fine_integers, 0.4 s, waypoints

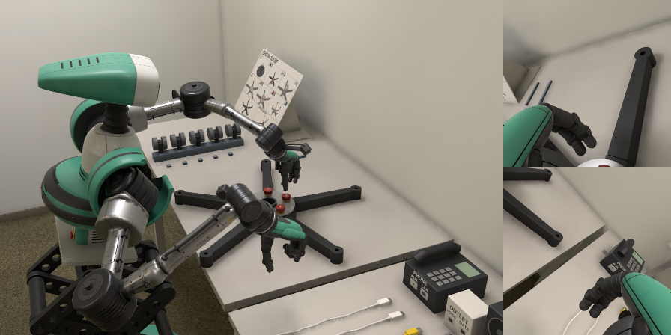R 347 -463 189, 1 -2 -100, 97 25 0, 52, tips 15 13 125, 24 80 125, 6 81 126, -10 40 66, -21 39 59. L 572 -17 108, 0 0 -100, -74 -67 0, 38, tips 15 -20 125, 24 -73 126, 6 -73 125, -10 -40 66, -22 -39 60. Base. Camera -69 -1395 954, 31 83 -46, 93 -37 -3
34737,-46340,18902,19084,24750,-184,5223,1492,1305,12463,2407,7995,12549,648,8060,12556,-956,3999,6566,-2136,3867,5949,57164,-1675,10774,-28665,12765,-33,3783,1520,-2040,12481,2359,-7318,12555,616,-7328,12541,-1018,-4033,6638,-2168,-3907,6004,0,0,0

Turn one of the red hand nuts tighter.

34666,-46353,18882,19087,24751,-175,5236,1497,1312,12465,2407,8006,12548,647,8064,12552,-958,3995,6511,-2118,3859,5950,57223,-1878,9181,-28659,12810,-82,3779,1529,-2041,12485,2356,-7375,12526,615,-7322,12589,-1020,-4034,6640,-2142,-3909,6016,-6,-12,0
